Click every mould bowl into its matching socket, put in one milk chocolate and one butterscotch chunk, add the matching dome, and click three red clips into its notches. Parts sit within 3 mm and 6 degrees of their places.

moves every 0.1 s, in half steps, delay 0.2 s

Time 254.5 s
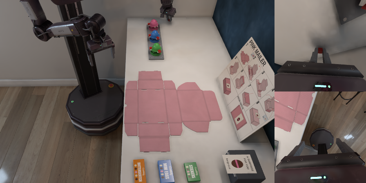C549 R452684462500600500413500450110e374659496 L561724629524591535418500557015e487612621

hold
hold
hold
L498498501500500500519
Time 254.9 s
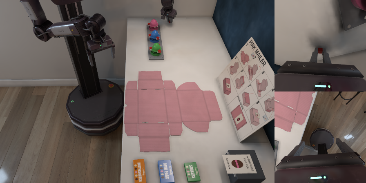C549 R452684462500600500413500450110e374659496 L562725627524591535418500557015e488613621

hold
hold
hold
hold
hold
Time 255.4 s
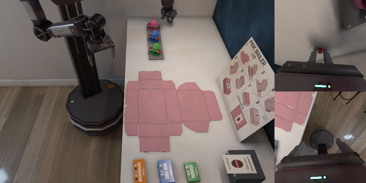C549 R452684462500600500413500450110e374659496 L562725627524591535418500557034e488613621

L497492500498500501500
L497480500494500502500
L497476500486500509500
L494478499474500519500
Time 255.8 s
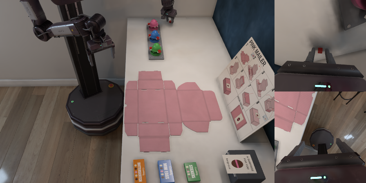C549 R452684462500600500413500450110e374659496 L562724627523591534418500557034e487612621

L496484498465500524500
L495492497461500525500e543514477
L495498497467500523500e544522468
L496498495479500515500
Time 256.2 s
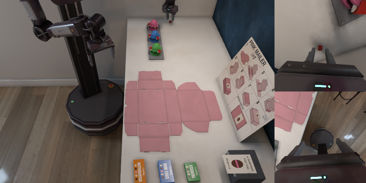C549 R452684462500600500413500450110e374659496 L561720627510599514418500557034e493612619

L496496498490500506500
L494496499
hold
hold
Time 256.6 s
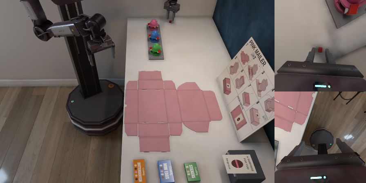C549 R452684462500600500413500450110e374659496 L561720626500600500418500557034e497614616

hold
hold
L498502501e504514492
L498506504500498500500e504520489
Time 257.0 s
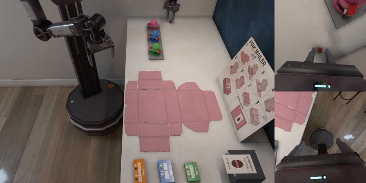C549 R452684462500600500413500450110e374659496 L561720626500600500418500557034e497614616

L495514504e507520486
L497518503e508518485
L497514500e507516486
L497508500e504514489
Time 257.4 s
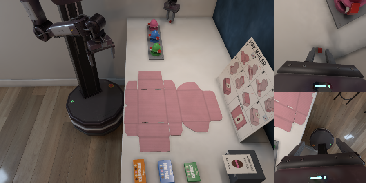C549 R452684462500600500413500450110e374659496 L561723626500600500417500556034e497618614

L497504500e504512492
Le502508493
hold
hold
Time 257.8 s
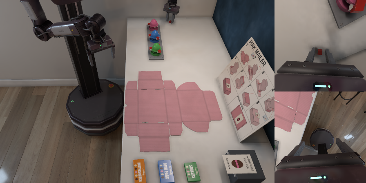C549 R452684462500600500413500450110e374659496 L561725626500600500417500556034e497620612

L497498500
L497498500500500500466
hold
hold
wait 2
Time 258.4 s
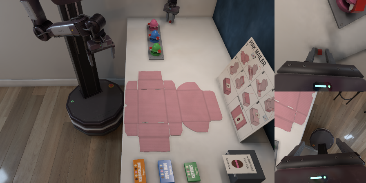C549 R452684462500600500413500450110e374659496 L561725626500600500417500556034e497620612

hold
hold
hold
hold
hold
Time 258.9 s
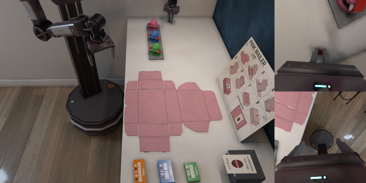C549 R452684462500600500413500450110e374659496 L561725626500600500417500556015e497620612

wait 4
L494496499
hold
hold
hold
L497488500500504500500
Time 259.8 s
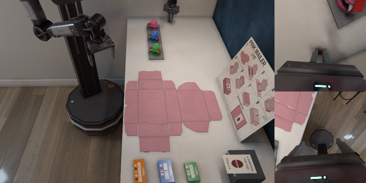C549 R452684462500600500413500450110e374659496 L561725626500600500417500556015e497620612

L497472497500510500500
L491446492500528500500
L487424487500548500500
L483418483500568500500
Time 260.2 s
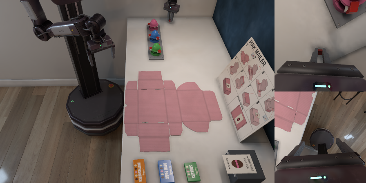C549 R452684462500600500413500450110e374659496 L561718625500600500424500564015e494617616

L483426480500580500500
L484450477498586501500
L484476477498588501500e496472511
L484492477500588500500
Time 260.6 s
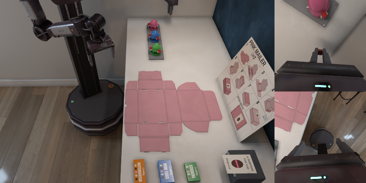C549 R452684462500600500413500450110e374659496 L557704621500600500471500596015e490605623

L482498479500588500500
L481498480500586500500
L482498479499586498500
L483498480499588498500e505474503
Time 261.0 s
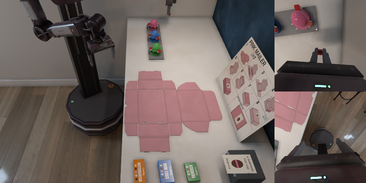C549 R452684462500600500413500450110e374659496 L554703616500600500544500590015e489599625

L483498480500588500500e508474501
L482498479500586500500e513472500
L482498479500588500500e514470498
L482498479500588500500e513470497
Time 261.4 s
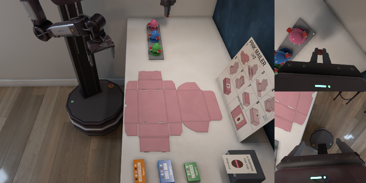C549 R452684462500600500413500450110e374659496 L550703611500600500590500543015e490593625

L482498479499588498500e513472497
L483498480499586498500e515470496
L483498480500586500500e518472493
L484498477500588500500e518472493
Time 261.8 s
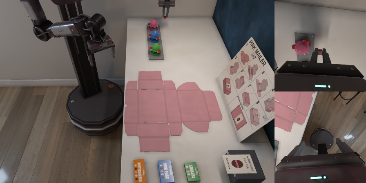C549 R452684462500600500413500450110e374659496 L547703607500600500599500485015e492586625

L484498477499588498500e518474490
L482498479499588498500e519474489
L482498479500588500500e515478490
L483498480500586500500e517476489
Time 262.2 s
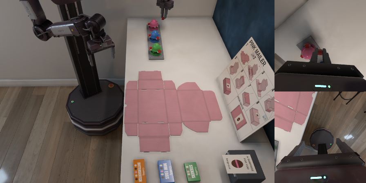C549 R452684462500600500413500450110e374659496 L544703602500600500568500427015e496580623

L482498479500586500500e517478489
L483498480499588498500e518478487
L485498479499588498500e520482486
L484498477500588500500e520484486
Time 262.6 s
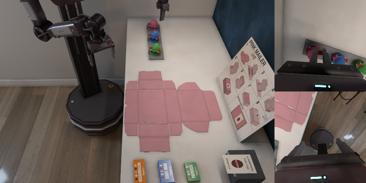C549 R452684462500600500413500450110e374660496 L541703597500600500508500400015e499575620

L482500479500588500500e521488485
L482512479500586500500e526490481
L483524480499584498500e535502476
L486540483499572498500e542514470
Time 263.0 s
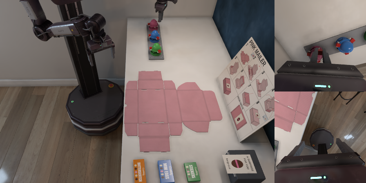C549 R452684462500600500413500450110e374659496 L538704592500600500445500417015e504571617

L490550488500556500500e547524466
L491542492500536500500e532526479
L496524498e518516487
L497508500499504498500
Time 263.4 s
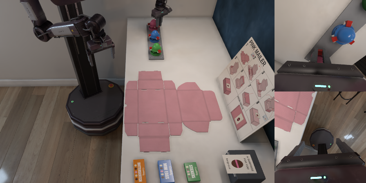C549 R453684462500600500413500450110e374659496 L536714589500600500414500449015e512575611

L496500501
hold
hold
hold
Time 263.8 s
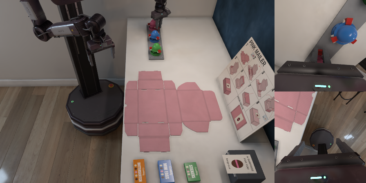C549 R452684462500600500413500450110e374659496 L535715589500600499414500450015e513576610

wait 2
L497498503
L494498505
L490498513
L487498519
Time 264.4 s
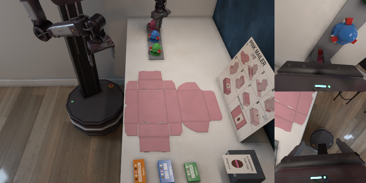C549 R452684462500600500413500450110e374659496 L535715589500600499414500450015e513576611

L485498520
L485498520
L484498524503498500500
L484498524
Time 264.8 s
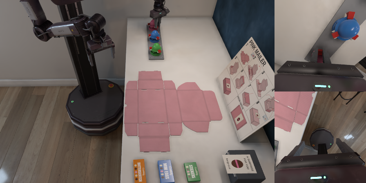C549 R452684462500600500413500450110e374659496 L533715593500600499414500449015e512575611

L484498524
L482498525
L482498525505500503500
L484498524
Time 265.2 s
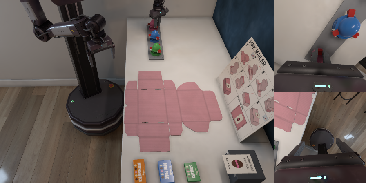C549 R452684461500600500413500450110e374659496 L533715593502600498414500449015e511574612

L487498516
L494498508
L496498501
L500498497
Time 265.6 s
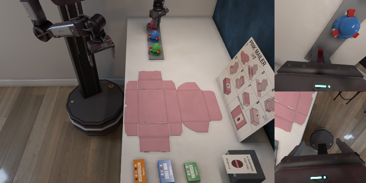C549 R452684462500600500413500450110e374659496 L533715593501600499414500449015e512574611

hold
L499498498
hold
hold
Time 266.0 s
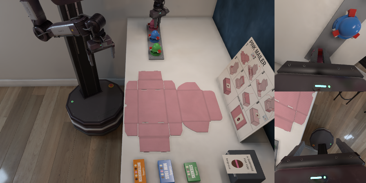C549 R452684462500600500413500450110e374659496 L533715593500600500414500449015e513575611

hold
L499498498499500498510
L500498497499500498508
hold
hold
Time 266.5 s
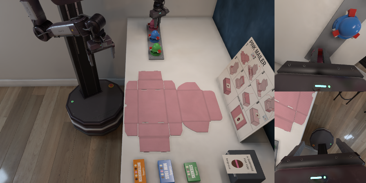C549 R452684462500600500413500450110e374659496 L533715593500600500414500449017e513575611

L497498500
hold
L496494501
L496486501
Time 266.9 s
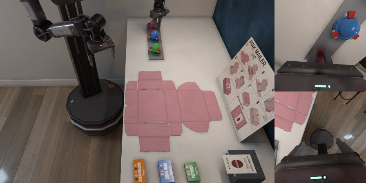C549 R452684462500600500413500450110e374659496 L534715592500600500414500449023e513575611

L492466491e477486516
L484442474e461472528
L473424455500500500540
L462418438500500500540
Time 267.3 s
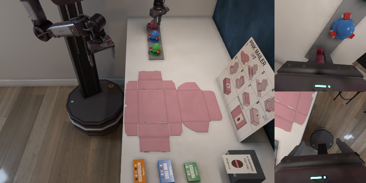C549 R452684462500600500413500450110e374659496 L532708590500600500414500449023e507571614

L462418436500500500540
L471420446500500500540e463474512
L479436465501500502540e469482513
L488460486501500502540
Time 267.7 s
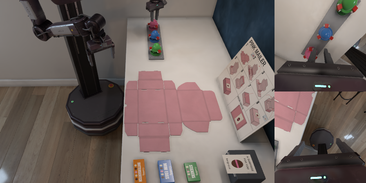C549 R452684462500600500413500450110e374659496 L525690577501600500414501449040e499563618

L495480497
L497492500
hold
hold
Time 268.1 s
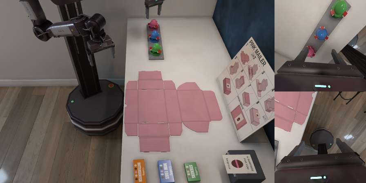C549 R452684462500600500413500450110e374659496 L524684575500600501414500449080e496561619

hold
hold
hold
hold
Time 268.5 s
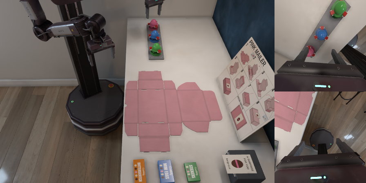C549 R452684462500600500413500450110e374659496 L524684575500600501414500449080e496561619

hold
hold
hold
hold
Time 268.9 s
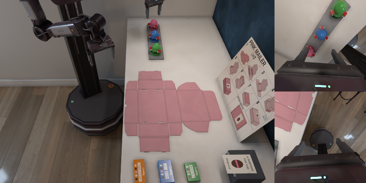C549 R452684462500600500413500450110e374659496 L524684575500600501414500449080e496561619

done
